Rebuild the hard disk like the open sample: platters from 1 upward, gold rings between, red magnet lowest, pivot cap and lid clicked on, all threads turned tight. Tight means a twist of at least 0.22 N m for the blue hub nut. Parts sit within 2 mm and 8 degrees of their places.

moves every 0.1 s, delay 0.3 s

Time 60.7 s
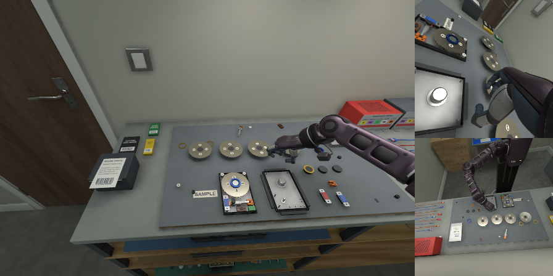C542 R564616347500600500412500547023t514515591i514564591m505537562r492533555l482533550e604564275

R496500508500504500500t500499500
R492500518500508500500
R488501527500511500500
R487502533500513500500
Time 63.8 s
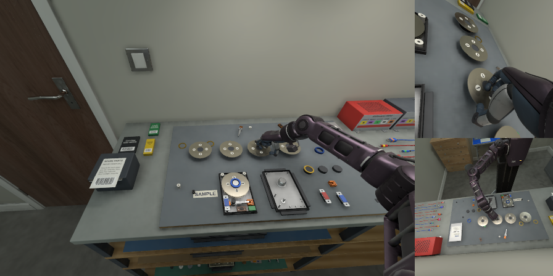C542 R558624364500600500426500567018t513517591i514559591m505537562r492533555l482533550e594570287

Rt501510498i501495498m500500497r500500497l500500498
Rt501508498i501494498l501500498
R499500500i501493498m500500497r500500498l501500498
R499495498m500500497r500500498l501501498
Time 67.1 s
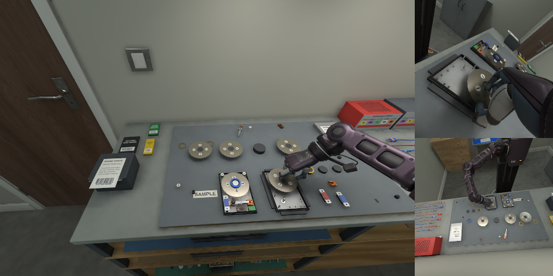C542 R570622331499600494400498495017t513518591i514559592m505537556r492535549l482534544e605566274

R499502499
R499503499
R499499499r500500501l501500501
Rt500503499i501495499
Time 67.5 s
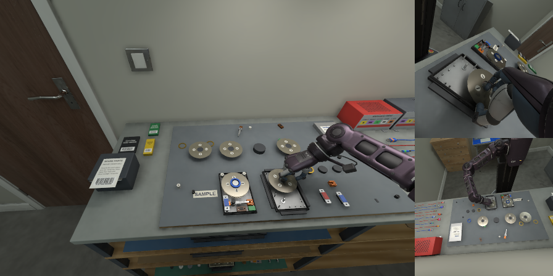C542 R570623331499600494400499495017t513518591i514559592m505537556r492535549l482534544e605566274

Ri501494499r500501500
R499500500i501494498r500500499
Rl500500499
hold
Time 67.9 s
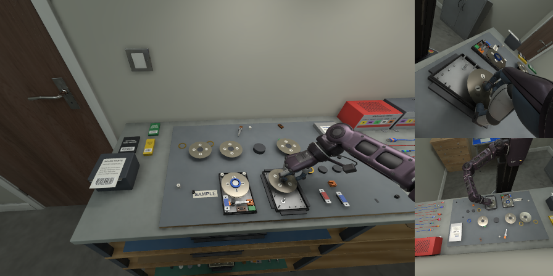C542 R570622330499600494400499495017t513518591i514559592m505537556r492535550l482534545e605566273

Rt499503498i501495498m500501499
Rt499501499i500498499m500500499
Rt500499500i500501500m500499500l500500501
Rt500497500i500503500m500499501
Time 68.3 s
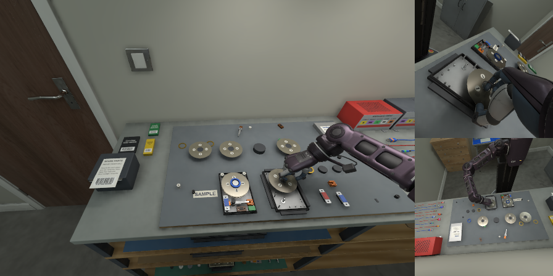C542 R570623331499600494400499495018t513517591i514559592m505537556r492535549l482534544e605566274

Rt500495500i500505500
hold
Ri499504500
hold
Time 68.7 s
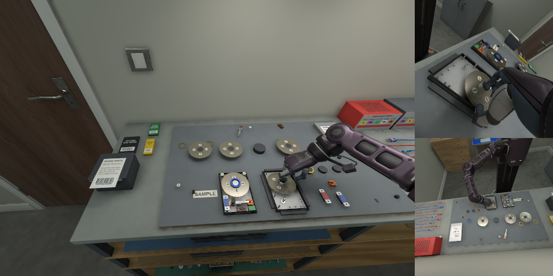C542 R570623331499600494400499495021t513515591i514561591m505536556r492535549l482534545e605566274

Ri499502500
R499497499
R499494499i500502501
R499492500m500500502r500500502l500500501e501494500
R499491500t500501500i500501500m500500504l500500502e501492501
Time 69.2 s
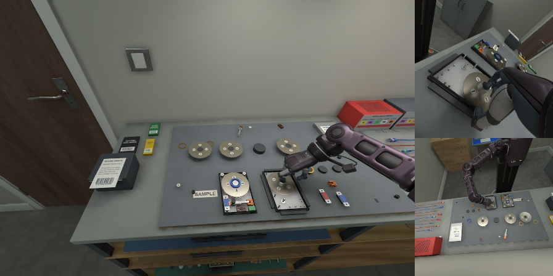C542 R570622331499600494400499495025t513512591i513564591m505536556r492535549l482534545e605566274

R499493499i500499500m500500505r500498503l500500502
R499497499r500498503
Ri500499500m500500503l500500501
Rr500500502l500500501
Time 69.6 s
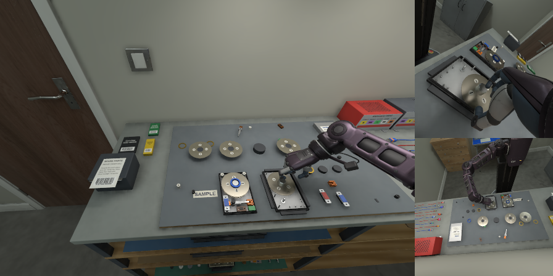C542 R570619331499600494400499495026t513513591i513566592m505536559r492535551l482534546e605564274

Rt500499499i500502499r500501502l501499503
R494496502500502500500r500501502
R487492505500505500500i500501500l500500501
R476492510500509499500l500500501
R466496515500513499500
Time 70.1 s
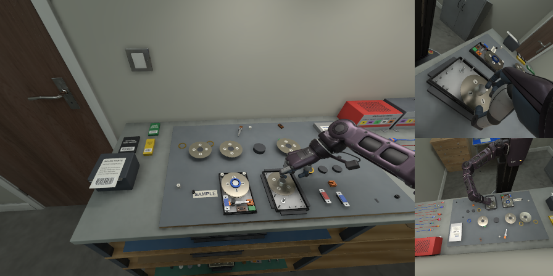C542 R570619331499600494400499495025t513513591i513565592m505536562r492533554l482534548e605564274

R458499519501516499500
R454500522501517499500
R451499522501518500500e485500520
R451499522501518500500e484497520
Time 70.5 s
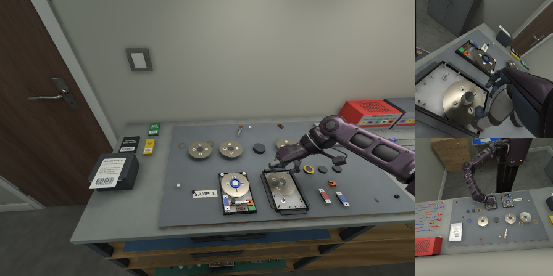C542 R560617335499600494400500508026t513513590i513566592m505536562r492534555l482533550e603564277

R451499522501519500500
R452500522501519499500
R452500522502519499500
R451499522502519499500
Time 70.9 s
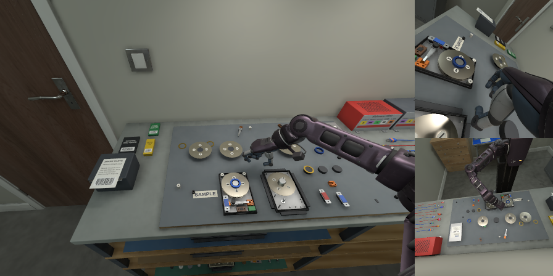C542 R538617346499600495407500537026t513513590i513566592m505536562r492534555l482533551e594564288

R451499522501519499500
R451499523501518500500e461497525
R452500523502518499500e458496523
R452500522502519499500
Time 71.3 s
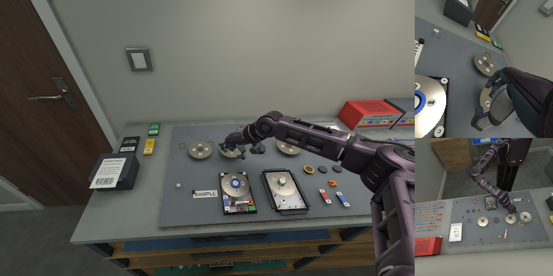C542 R517617356499600497421501561026t513513590i513566592m505536562r492534555l482533551e581563299

R452499522501519499500
R451500523501519499500
R452502522502519499500
R455504521502518499500
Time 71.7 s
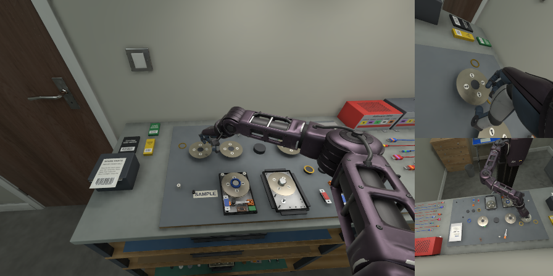C542 R499617365499600498438501578026t513513590i513566592m505536562r492534555l482533551e567562307

R465511516501514499500
R477519510501509499500
R490516505501505499500
R498507501
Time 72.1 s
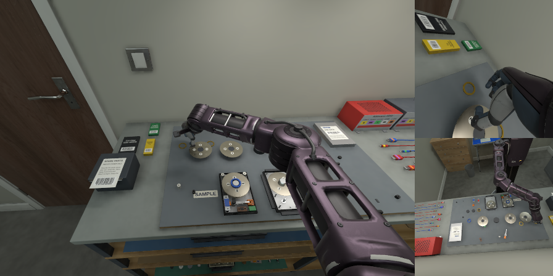C542 R477618376499600499463500593026t513513590i513566592m505536562r492534555l482533551e536565312

hold
hold
hold
hold
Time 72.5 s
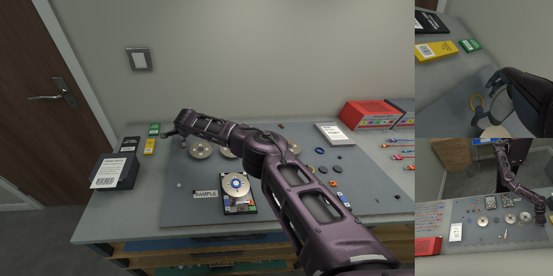C542 R473623378500600500469500595026t513513590i513566592m505536562r492534555l482533551e530568311

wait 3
R502504499
R503508499
R502510499
R500508499e497501500
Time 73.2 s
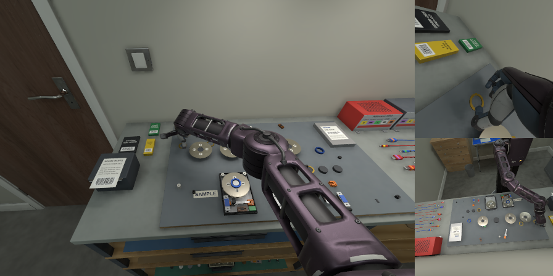C542 R473623378500600500469500595026t513513590i513566592m505536562r492534555l482533551e531568311

R499506499
R500503499
hold
R500501499
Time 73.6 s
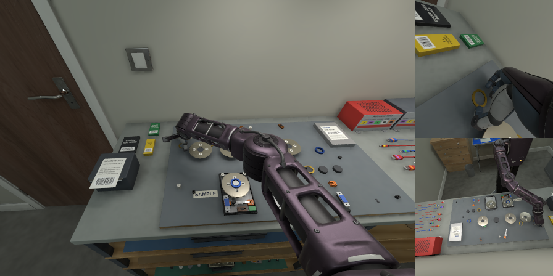C542 R474627378500600500469500595026t513513590i513566592m505536562r492534555l482533551e530569310

hold
hold
Rt500504500i500495500
hold
hold
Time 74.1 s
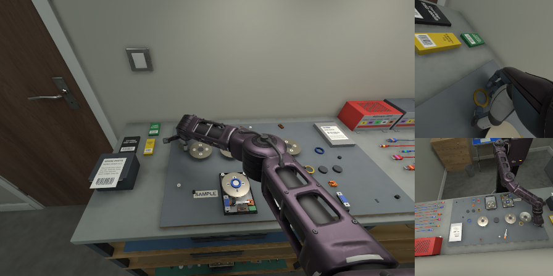C542 R474628378500600500469500595026t513513590i513566591m505536562r492534555l482533551e530570311

Rt501502500i501495500
hold
Rt500501500i500495500
Rt500502500i500496500
